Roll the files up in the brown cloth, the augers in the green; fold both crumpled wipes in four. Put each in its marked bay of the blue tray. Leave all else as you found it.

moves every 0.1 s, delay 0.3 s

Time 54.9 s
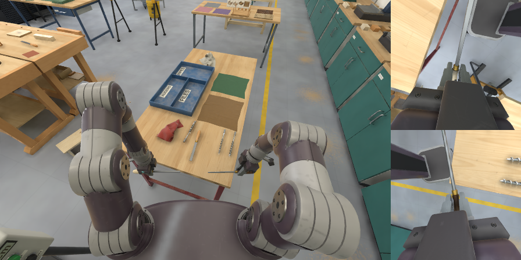C552 R556690327474596488500512599019e562576299 L443690329500600500499500400019e446563319 E500552

B486446557
B485442562
B485437566
B485434569
B484432571
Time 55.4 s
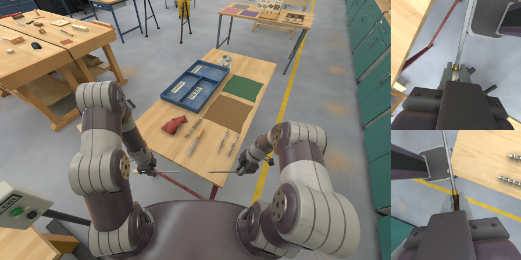C552 R555690328474596488500512599019e560576299 L442690330500600500499500400019e444563321 E500552

B484431573
B484430574
B484430574
B484431572
B484433570
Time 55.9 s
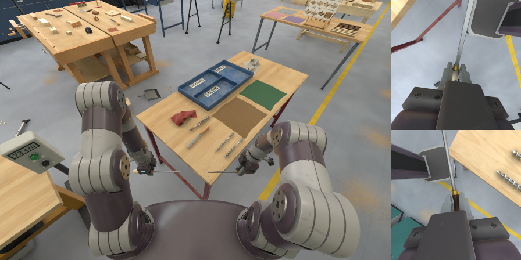C552 R555690328474596488500512599019e559576300 L442690330500600500499500400019e444563322 E500552

B485436567
B485440564
B486443560
B487448555
B488453549
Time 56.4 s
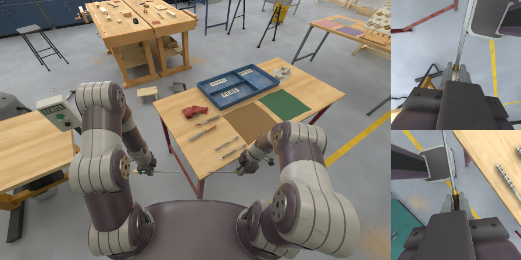C552 R555690328473596488500512599019e559576300 L442690330500600500499500400019e443563322 E500552

B489459543
B491466537
B493473529
R498499500 B494479521
B496486514
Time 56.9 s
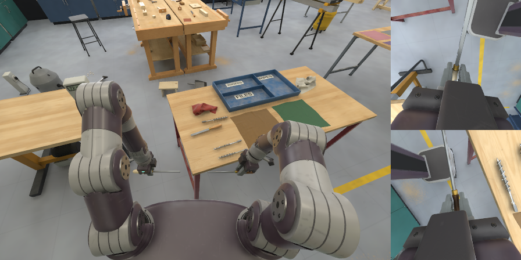C552 R555690328473596488500512599019e558576300 L442690330500600500499500400019e443563322 E500552

B498494507
hold
hold
hold
hold
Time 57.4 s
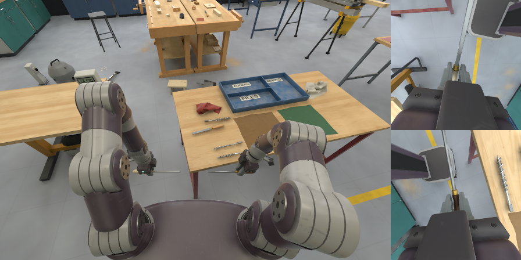C552 R555690328473596488500512599019e558576300 L441690330500600500499500400019e443563322 E500552

hold
B500499500
B502494502
B504486504
B506477507
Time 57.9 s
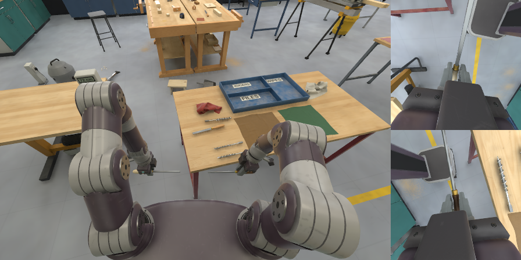C552 R555690328474596488500512599019e559576300 L442690330500600500499500400019e444563322 E500552

B509469509
B511461511
B513454513
B515448515
B516444517
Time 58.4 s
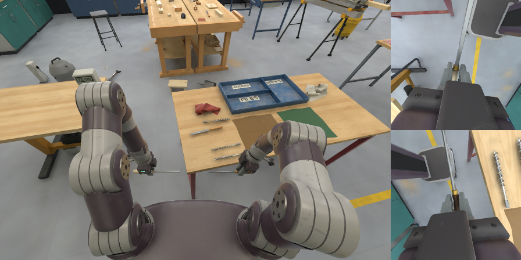C552 R556690328474596488500512599019e563576301 L443690330500600500499500400019e447563322 E500552

B517440518
B519436519
B520434519
B520433519
B519433520
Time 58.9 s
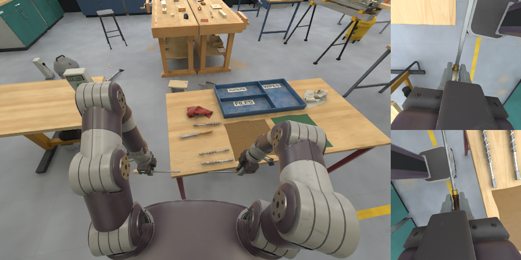C552 R555690328474596488500512599019e559576300 L442690330500600500499500400019e444563322 E500552

B519434520
B518436519
B518439518
B516444516
B515449515
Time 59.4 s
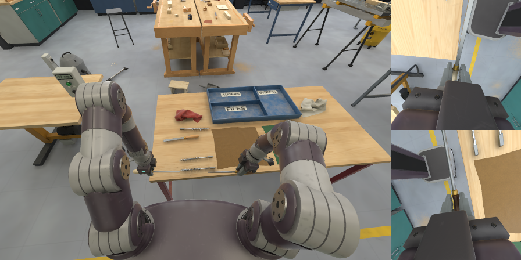C552 R555690328473596488500512599019e559576300 L442690330500600500499500400019e443563321 E500552

B513455513
B511462511
B509469509
B506477507
B504485504
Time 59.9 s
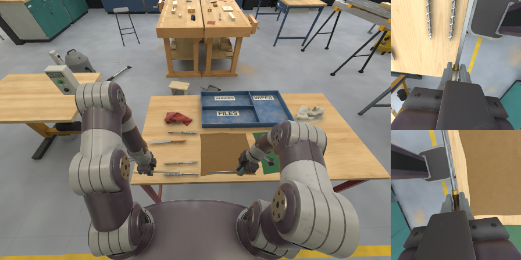C552 R555690328473596488500512599019e558576299 L442690330500600500499500400019e443563321 E500552

hold
hold
hold
hold
hold
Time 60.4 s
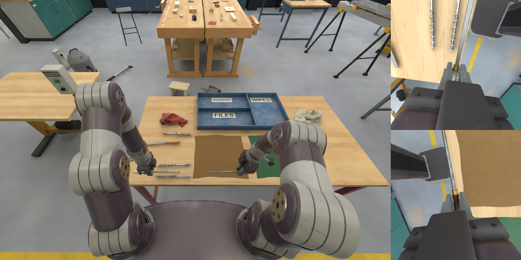C552 R554690328473596488500512599019e558576299 L441690330500600500499500400019e442563321 E500552

hold
B502498500
B508492500
B518483500
B528474501
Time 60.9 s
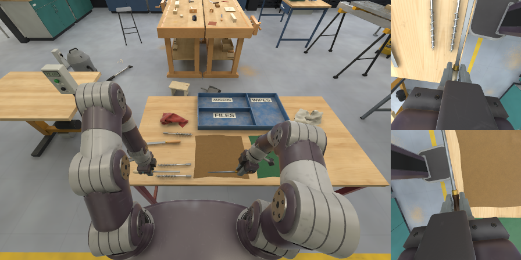C552 R555690328474596488500512599019e559576300 L442690330500600500499500400019e444563322 E500552

B536466501
B541461500
B544458500
B545458501
B542460501
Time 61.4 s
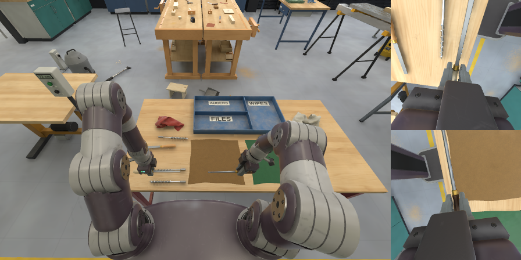C552 R556689329474596489500512599019e561576301 L443690331500600500499500400019e445563323 E500552

B537464500
B531470500
B523479500
B513488500
hold
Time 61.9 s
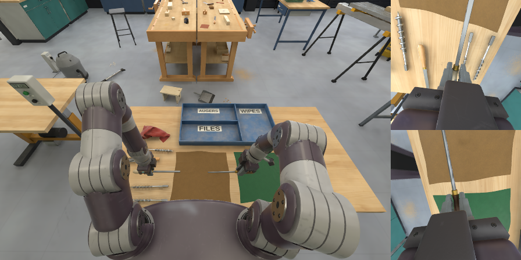C552 R555690327473596488500512599019e560576300 L442690329500600500499500400019e445563322 E500552

hold
hold
hold
hold
hold
